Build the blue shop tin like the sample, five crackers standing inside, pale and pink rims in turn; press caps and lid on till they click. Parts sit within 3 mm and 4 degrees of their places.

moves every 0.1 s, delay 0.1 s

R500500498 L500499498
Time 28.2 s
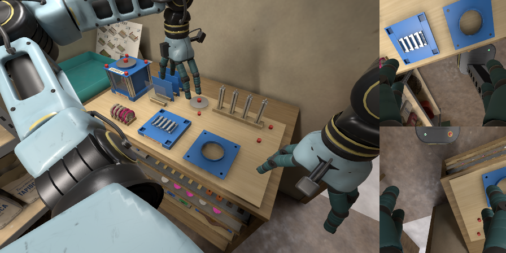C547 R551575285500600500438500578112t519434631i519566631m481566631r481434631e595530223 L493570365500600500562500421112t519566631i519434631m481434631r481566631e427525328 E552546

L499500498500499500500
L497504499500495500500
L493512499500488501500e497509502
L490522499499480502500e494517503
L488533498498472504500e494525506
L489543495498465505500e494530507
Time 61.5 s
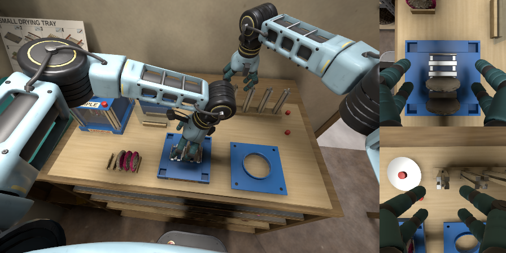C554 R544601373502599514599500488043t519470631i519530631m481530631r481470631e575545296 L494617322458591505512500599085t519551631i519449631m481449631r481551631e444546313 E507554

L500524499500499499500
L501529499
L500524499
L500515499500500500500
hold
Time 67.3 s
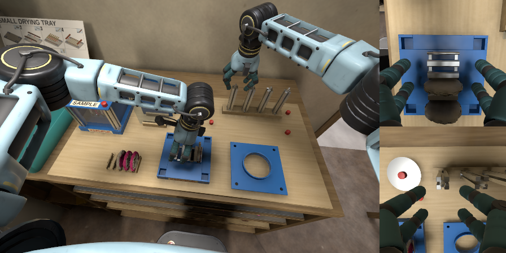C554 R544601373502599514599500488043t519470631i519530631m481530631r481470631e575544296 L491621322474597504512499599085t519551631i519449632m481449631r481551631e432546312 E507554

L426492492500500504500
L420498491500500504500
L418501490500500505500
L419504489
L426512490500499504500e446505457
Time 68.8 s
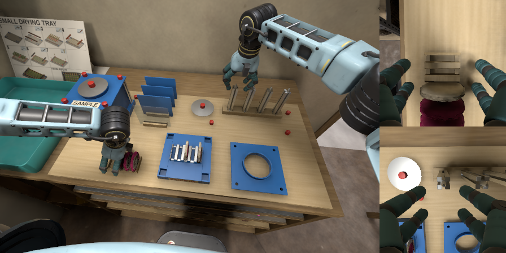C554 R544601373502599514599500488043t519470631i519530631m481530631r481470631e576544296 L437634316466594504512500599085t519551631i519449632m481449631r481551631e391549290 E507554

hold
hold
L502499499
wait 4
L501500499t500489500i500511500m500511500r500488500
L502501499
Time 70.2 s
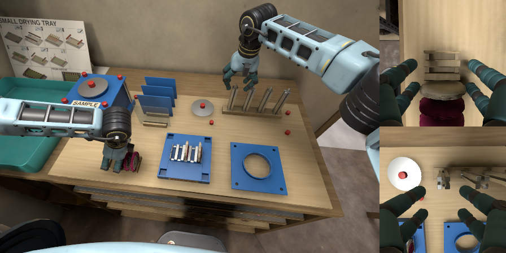C554 R544601374502599514599500488043t519470631i519530631m481530631r481470631e576544296 L438634317466594504512500599064t519540631i519459632m481459631r481541631e392550290 E507554

L501497499t500495499i500506499m500508499r500492499
L501488499t500501500i500500499m500502500r500499500
L501475499
L501457499t500503500i500497500m500502500r500499500
L503441500m500503500r500498500
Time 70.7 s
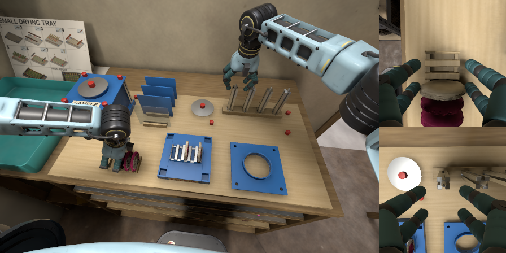C554 R544601373502599514599500488043t519470631i519530631m481530631r481470631e576544296 L438632316466594504512500599059t519538631i519463631m481459631r481541631e391549290 E507554

L512431501
L525430503499500501500m500504500r500497500e514472512
L546447506
L565470509r500496500
L578495511m500504499
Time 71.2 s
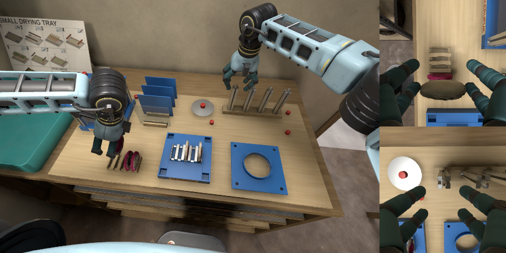C554 R544601374502599514599500488043t519470631i519530631m481530631r481470631e576544296 L444607318466594505512500599061t519539631i519461631m481459631r481541631e393540291 E507554

L582513511m500505499
L578523510r500495500
L570527508
L551528505m500505500
L533528502
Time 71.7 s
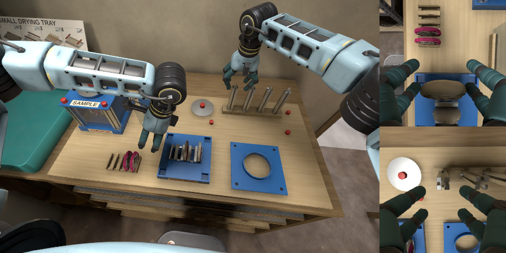C555 R544601373502599514599500488043t519470631i519530631m481530631r481470631e575544296 L474610322465593503512501599061t519539631i519461631m481460631r481541631e420539309 E507554

L516520500r500494500
L506512499
hold
Lm500506500r500494500
hold
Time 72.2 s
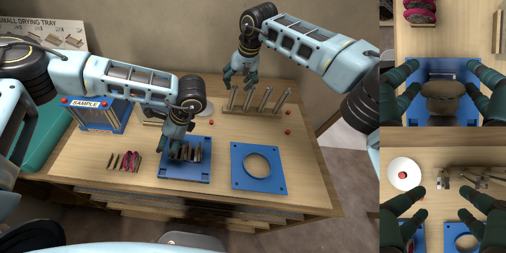C554 R544600373502599514599500488043t519470631i519530631m481530631r481470631e576544296 L483617323465594504512501599061t519539631i519461631m481460631r481540631e429544312 E507554

Lr500493499
hold
hold
L499499499m500507501r500493500
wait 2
Lm500508500r500493500
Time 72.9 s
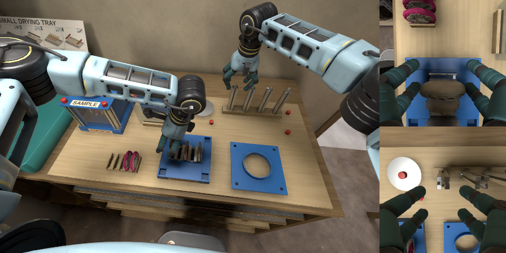C554 R544600373502599514599500488043t519470631i519530631m481530631r481470631e576544296 L482617323466594504512500599061t519539631i519461631m481460632r481540631e429544311 E507554

hold
L500500499m500508499
Lr500492500
L500504499m500508499e501498500
L499511499m500508499
L499517500500501499500
L499521500
L500521499m500508499
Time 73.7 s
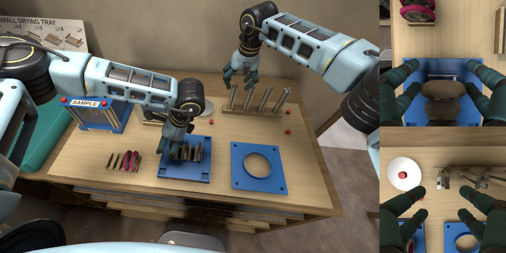C554 R544600373502599514599500488043t519470631i519530631m481530631r481470631e575544296 L482620324466594504512501599061t519539631i519461631m481461631r481540631e429543312 E507554

L500521499r500491499
L500517498
hold
Lm500509499
hold
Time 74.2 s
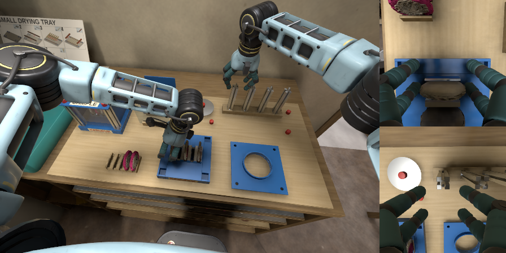C554 R544600373502599514599500488043t519470631i519530631m481530631r481470631e575544296 L482627323466594504513501599061t519539631i519461631m481460631r481539631e430547312 E507554

L500500499r500491500
hold
Lt500506500i500494500m500503500r500497500
Lt500512500i500488500m500495501r500505501
Lm500493501r500507501
Lm500492501r500508501
Lm500493500r500507500
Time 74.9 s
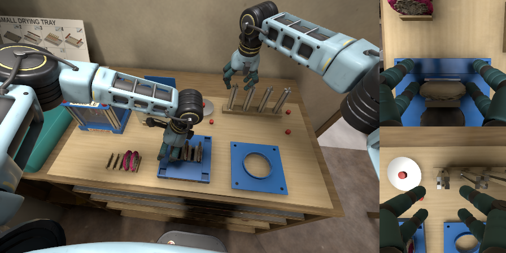C554 R544600373502599514599500488043t519470631i519530631m481530631r481470631e575544296 L482628324467594504513500599080t519549631i519452631m481457631r481543632e430547312 E507554

Li500498500m500495499r500505499
hold
L500497499r500502499
L500494499m500499500
L499486499
